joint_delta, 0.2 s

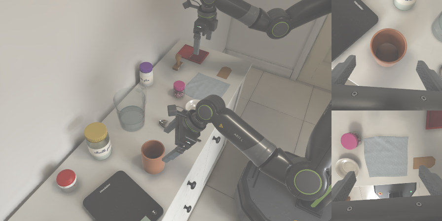R joints 59 -20 60 -5 -116 27, 599 49 1025, 0 0 -100, 0 -100 0, 110. L joints 4 46 106 25 -78 -141, 509 500 939, 50 27 -82, 46 -89 -2, 106. Torso joints 796. Camera 265 950 1664, 33 -59 -74, -87 -50 1

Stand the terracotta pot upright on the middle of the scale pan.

R499499502499498500500 L536481457501483499500
